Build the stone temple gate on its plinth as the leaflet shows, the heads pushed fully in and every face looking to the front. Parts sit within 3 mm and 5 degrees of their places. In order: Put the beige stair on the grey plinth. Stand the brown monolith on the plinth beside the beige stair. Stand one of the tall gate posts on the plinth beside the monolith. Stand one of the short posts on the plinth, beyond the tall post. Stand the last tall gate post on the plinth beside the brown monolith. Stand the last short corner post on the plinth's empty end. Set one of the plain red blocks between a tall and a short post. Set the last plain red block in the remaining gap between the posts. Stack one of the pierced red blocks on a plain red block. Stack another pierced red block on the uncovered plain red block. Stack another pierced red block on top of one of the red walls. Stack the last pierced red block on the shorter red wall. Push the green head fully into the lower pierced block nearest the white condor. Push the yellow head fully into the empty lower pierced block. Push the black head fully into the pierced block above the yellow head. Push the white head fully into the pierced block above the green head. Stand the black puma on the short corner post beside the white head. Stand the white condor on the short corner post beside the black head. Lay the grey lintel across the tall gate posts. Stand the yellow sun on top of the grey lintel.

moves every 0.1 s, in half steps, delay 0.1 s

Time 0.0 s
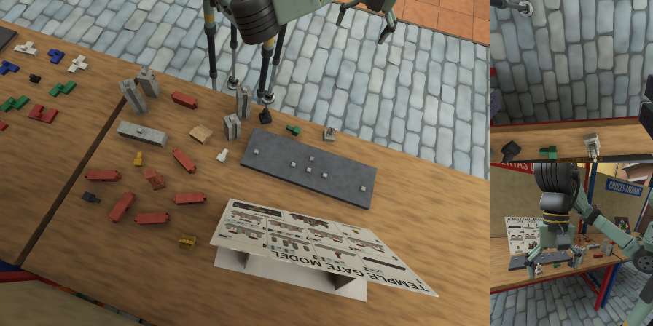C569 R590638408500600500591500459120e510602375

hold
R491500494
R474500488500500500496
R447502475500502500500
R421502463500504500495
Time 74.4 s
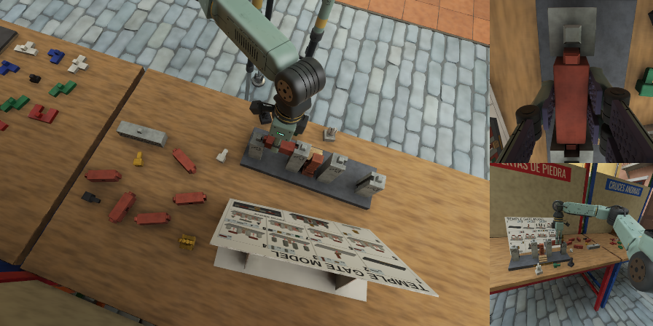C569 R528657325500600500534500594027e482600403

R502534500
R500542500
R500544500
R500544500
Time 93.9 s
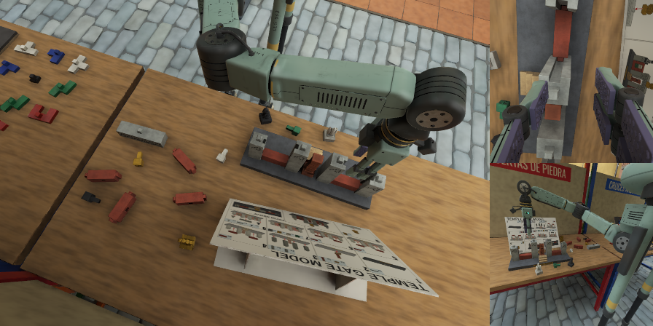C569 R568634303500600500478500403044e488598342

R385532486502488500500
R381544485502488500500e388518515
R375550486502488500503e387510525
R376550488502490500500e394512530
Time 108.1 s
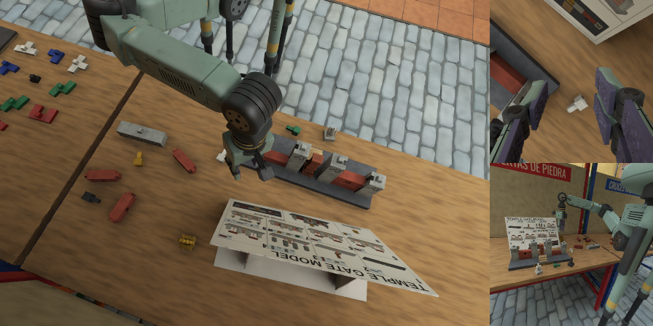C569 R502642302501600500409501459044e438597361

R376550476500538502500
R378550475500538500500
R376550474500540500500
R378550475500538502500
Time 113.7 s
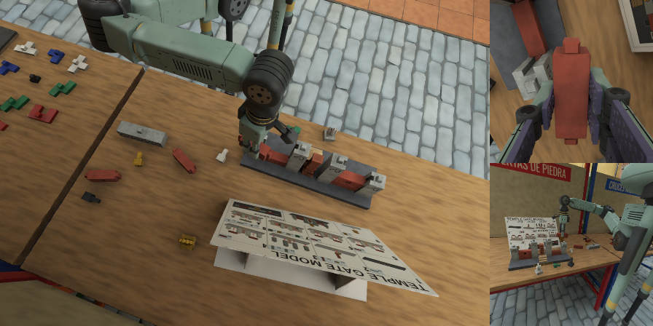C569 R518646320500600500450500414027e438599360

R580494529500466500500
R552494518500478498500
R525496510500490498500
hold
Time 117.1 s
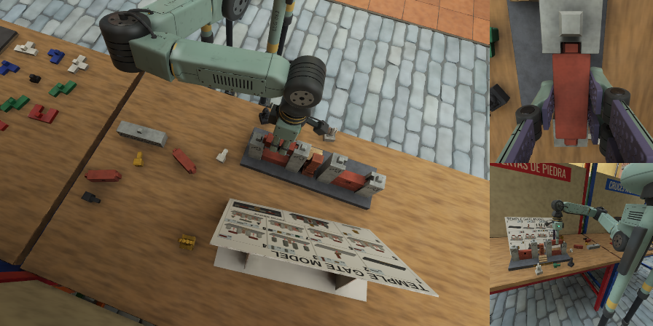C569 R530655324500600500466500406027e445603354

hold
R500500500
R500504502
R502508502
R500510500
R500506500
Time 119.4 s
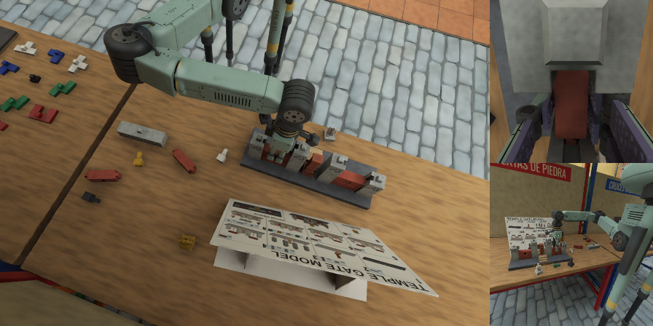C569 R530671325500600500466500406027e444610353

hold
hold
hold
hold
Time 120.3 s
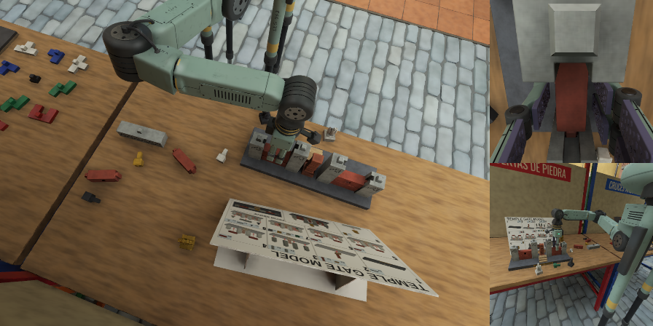C569 R530665325500600500466500406041e444606354

R478424509500504500500
R453434515500508500500
R425446525502512500500
R406468532502516500503
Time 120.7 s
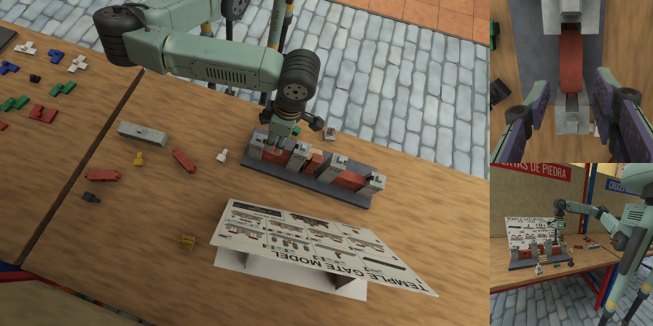C569 R523650327501600499462499407041e437600361

R404496531502518500500
R409528524502520500505e429526562
R415554511502520500500e437542555
R412568496502520502500
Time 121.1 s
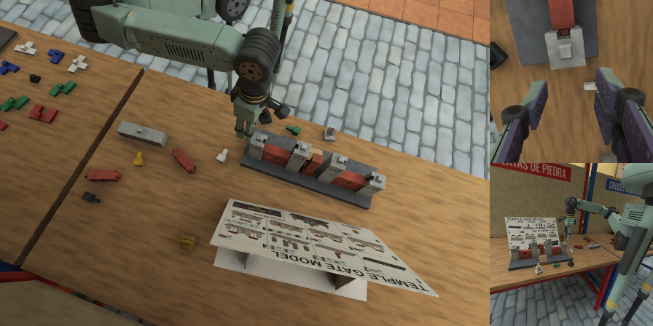C569 R506649332501600500452500412046e425602371

R404566481500520502500
R393562473500520502503
R387558470500520500500
R391556471500520500500
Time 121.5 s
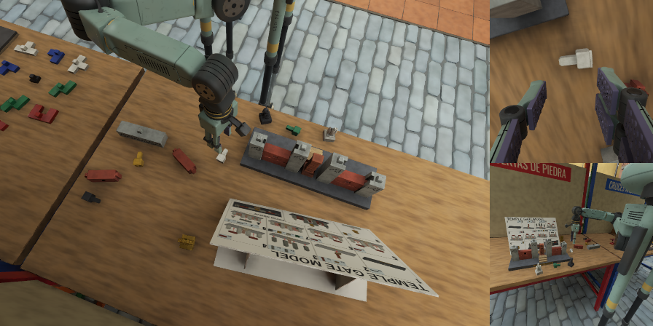C569 R484664329500600500439500421049e412612386

R397552472500518502500
R413542476500516502500
R436530482500512502500
R463518488
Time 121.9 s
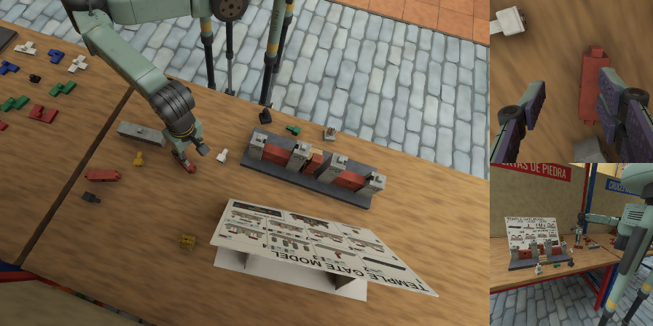C569 R464674323501600501429501430049e408618394

R485508496498502502500
hold
hold
R502498498500500500500
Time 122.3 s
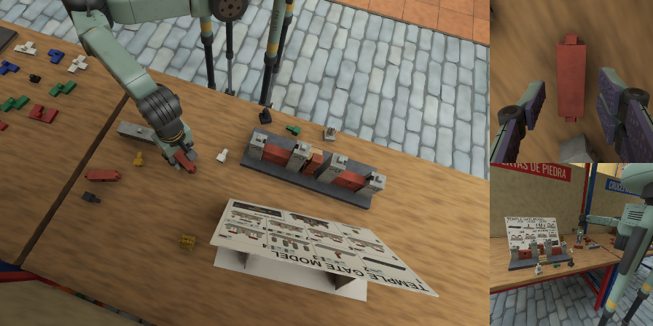C569 R460676322500600500428500431049e407618395

R502504498
R500510500
R500522500
R500530500
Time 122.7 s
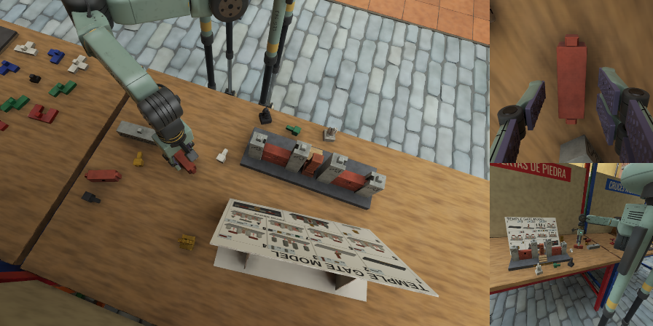C569 R461677322500600500428500431049e407619395

R500534500
R500528500
R500518500
hold
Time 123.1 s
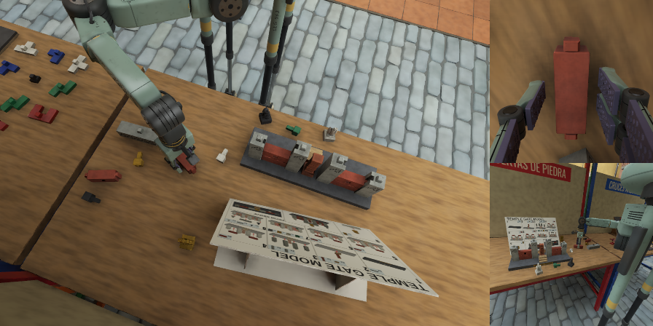C569 R461683322500600500428500431049e407621395

hold
hold
R500500500500500500471
hold
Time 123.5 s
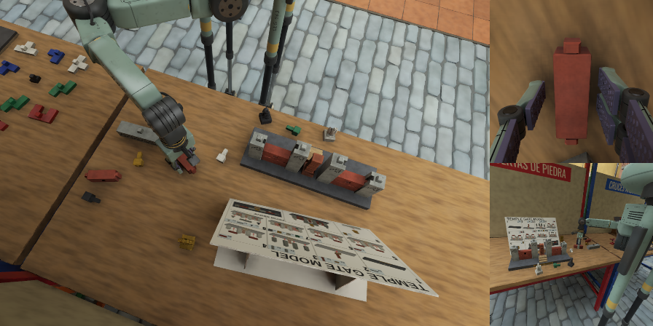C569 R461684322500600500428500431049e407622395

hold
hold
hold
hold
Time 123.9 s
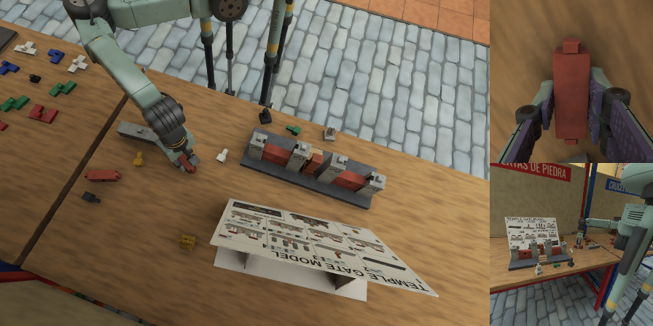C569 R461684322500600500428500431028e407622395

hold
hold
R500500500500500500490
hold
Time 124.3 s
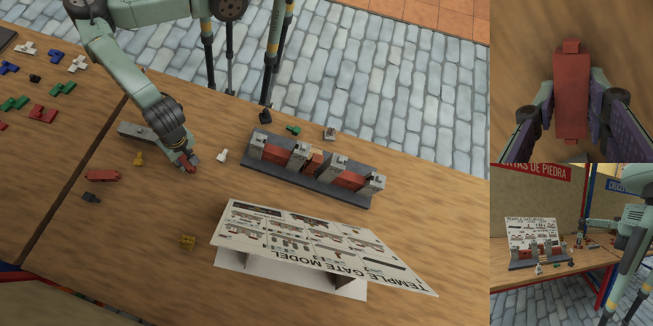C569 R461684322500600500428500431028e407622395

hold
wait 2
R512488500500498500500
R528472500500494500500
R551450500500488500500
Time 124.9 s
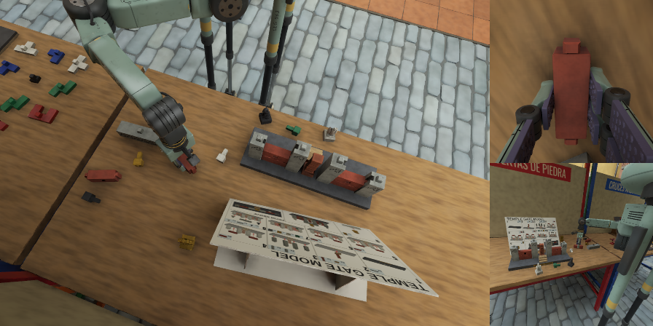C569 R462683322500600500429500430028e408621394

R568432503500486500500
R583420503500482500500
R588414504500480500500
R593410503502480500500e544458438
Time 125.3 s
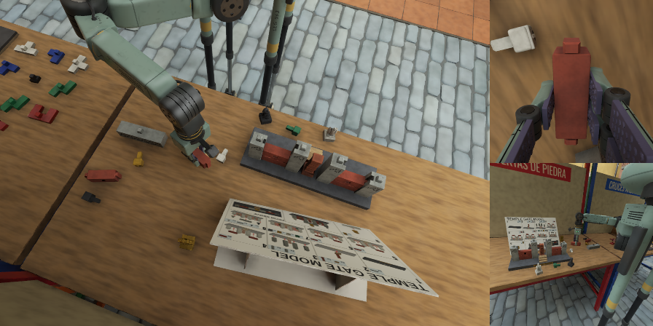C569 R477668323500600499437500422028e413612384

R591414502502482500500
R599422504500480500500
R601438504500480500500
R609456503500480498500
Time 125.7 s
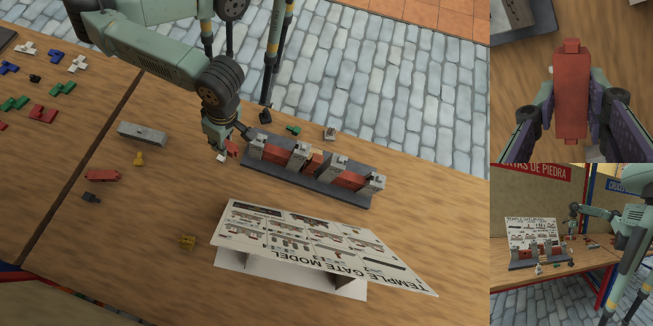C569 R497652323499600500449499414028e425603371

R617470502500480498500
R617482504500480498500
R607486505498484500500
R581492503498488500500
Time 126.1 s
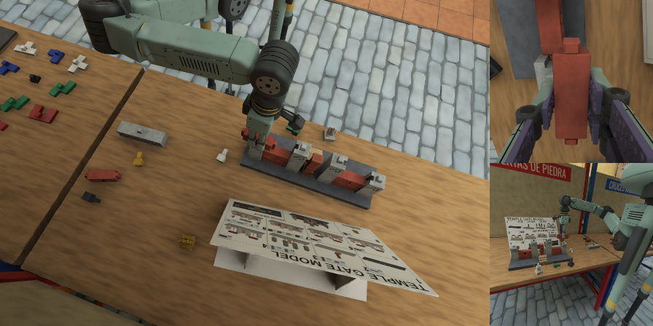C569 R518646324500600500460500408028e437599361

R552494502500492498500
R526498500500496498500
hold
hold
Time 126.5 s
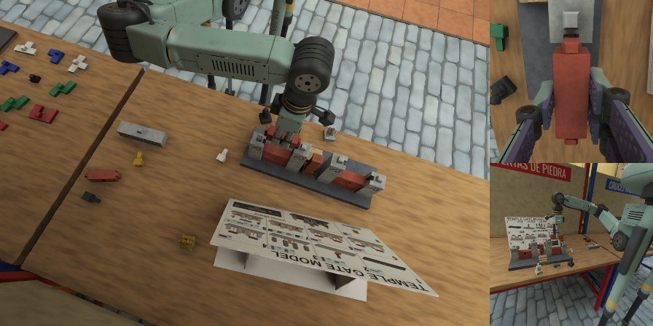C569 R530645324500600500466500406028e447598355

hold
hold
hold
R498498500
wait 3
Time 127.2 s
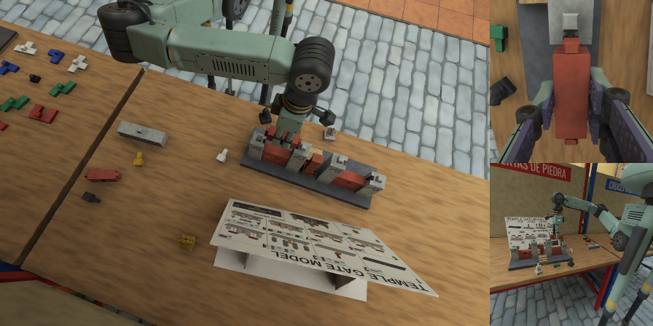C569 R530645324500600500466500406028e446598355

R498502502
R496504501
R496508501
R498508500
R500510500
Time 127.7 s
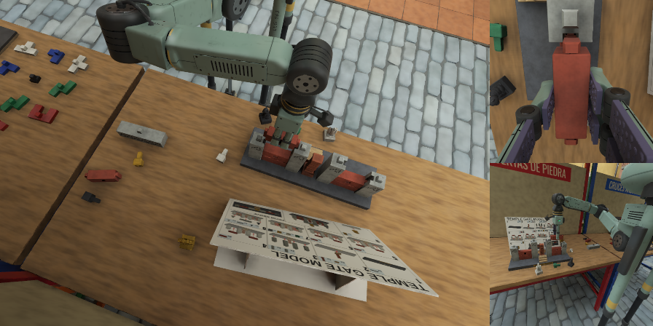C569 R529646324500600500466500406028e446598355

R500510500
R500510500
R500510500
R502510500
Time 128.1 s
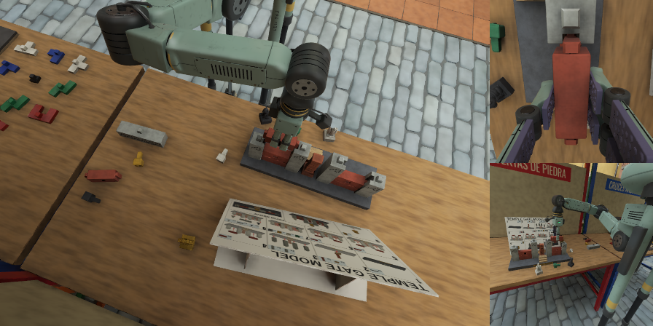C569 R529648324500600500466500406028e445599355

R502510500
R502510498
R500510498
R500510500
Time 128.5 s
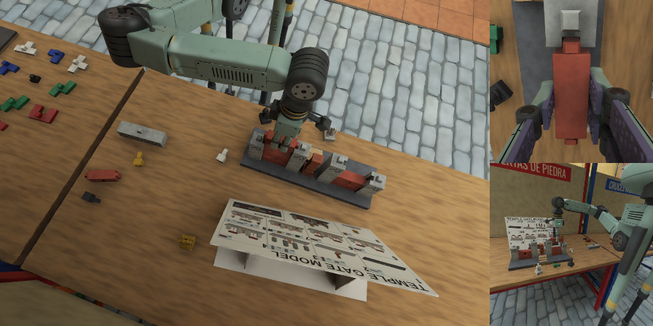C569 R530651324500600500466500406028e445600355

R500510500
R500508500
R500508500
R500510500
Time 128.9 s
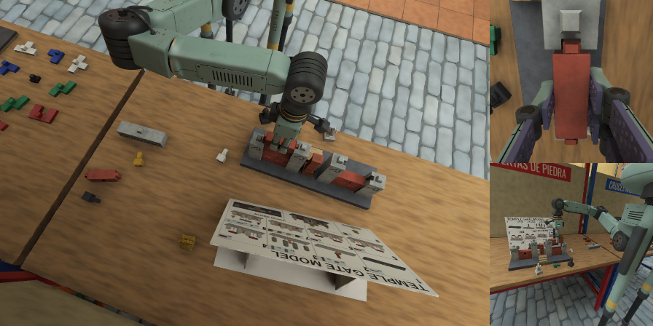C569 R530653324500600500466500406028e445601354

R500510500
R500510500
R500510500
hold
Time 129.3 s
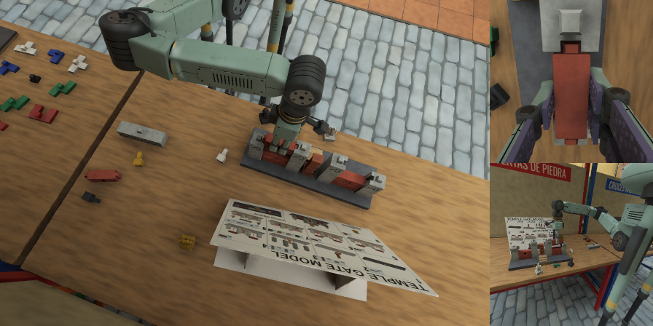C569 R530655324500600500466500406028e445602354

R500500500500500500500
hold
hold
hold
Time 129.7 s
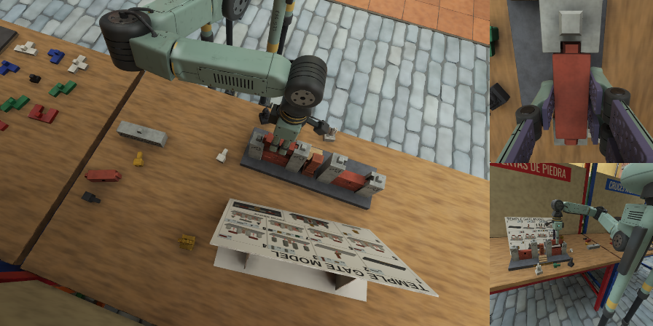C569 R530655324499600500466500406028e445602354

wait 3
R500498500500500498500
R502496500
R502496498498500498500
R502500498
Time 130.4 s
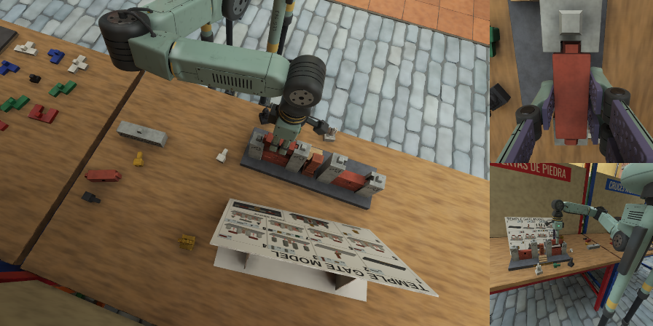C569 R530654324501600500466500406028e445602354

R500504500
R500506500
R500506500
R500506500
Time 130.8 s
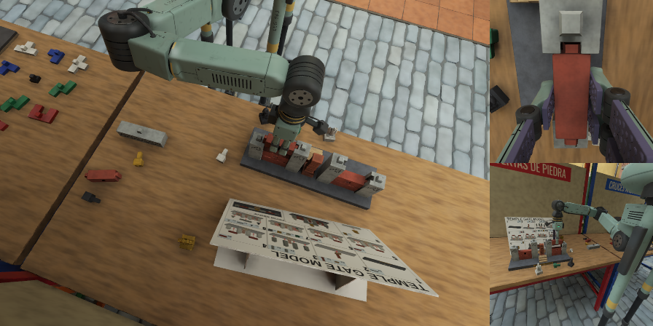C569 R530655324501600499466500406028e445603354

R500506500
R500504500
R500502500
hold
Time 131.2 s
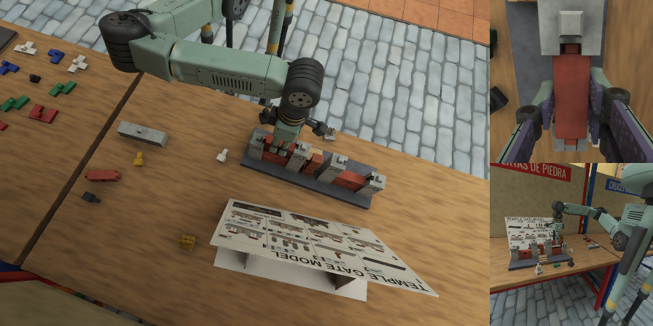C569 R530657324501600499466500406028e445603354

hold
R502500500
R502504500
R500510500
R500518500
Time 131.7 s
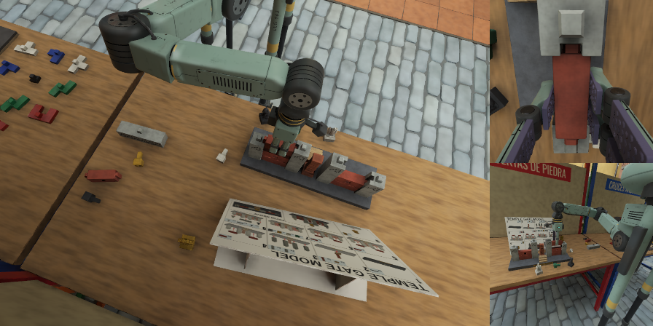C569 R530658324501600499466500406028e445604354

R500522500
R502520500
R500516500
R500510500
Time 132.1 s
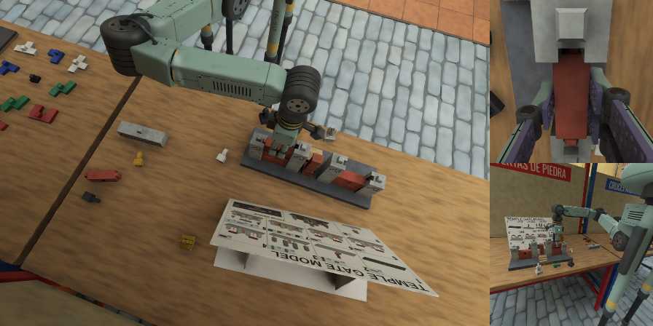C569 R530662324501600500466500406028e444605354

R500506500
hold
hold
R500502500500500500513
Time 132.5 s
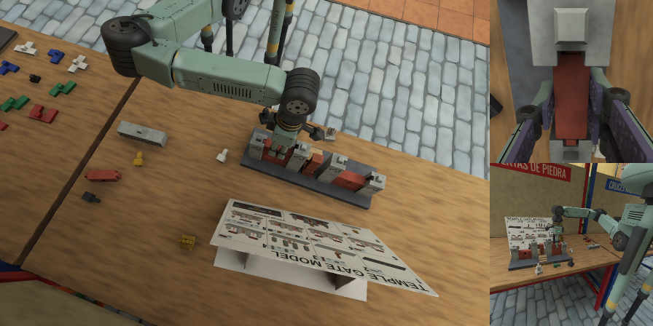C569 R530663324501600499466500406028e444606354

hold
hold
R500500500
hold
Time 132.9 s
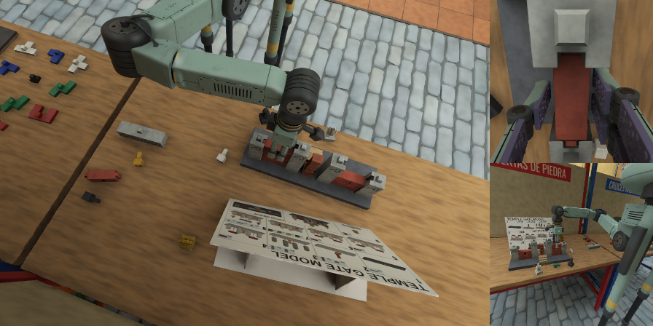C569 R530663324500600499466500406041e444606354

hold
R500492500
R500480500
R498462500
R492442499500498500500
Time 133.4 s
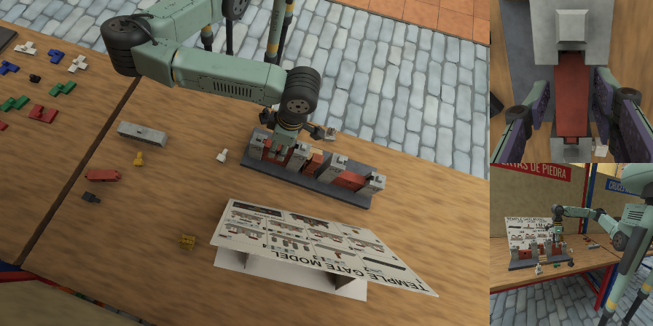C569 R530660324501600499466500406041e445604354

R474436496
R448444494502496500500
R419460489502494500500
R393474487500490500500
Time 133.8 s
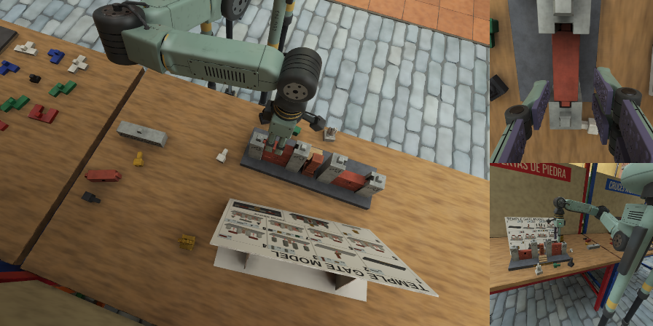C569 R525649324501600500467500405041e441600357

R379490485500490500503
R371500484500490500500
R375514484502490500500e435516567
R375526484502488502500e439524565
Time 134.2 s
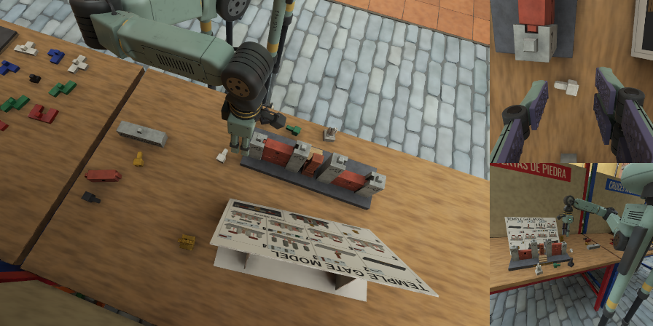C569 R498646320501600500475500403044e423604373

R379534485500488502500e449508569
R375540484500490502500e455502570
R375540484500490502500e459510564
R377540485500490500503
